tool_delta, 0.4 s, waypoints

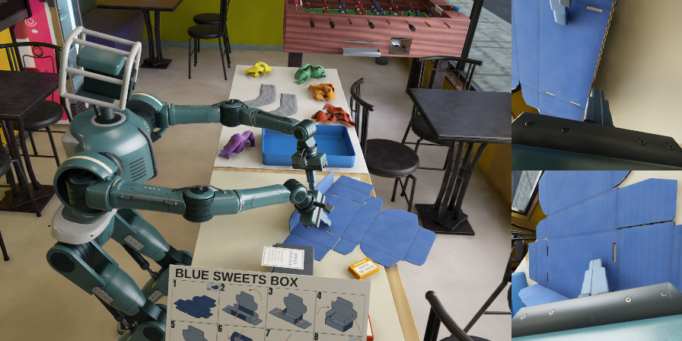R 258 935 1160, 58 77 26, -26 48 -84, 0. L 224 889 1305, 21 97 -12, -84 25 49, 0. Base. Camera 964, 2 54 84, 100 -3 0

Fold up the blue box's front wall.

R491510516498497500501 L500463539527501500502 B500500500
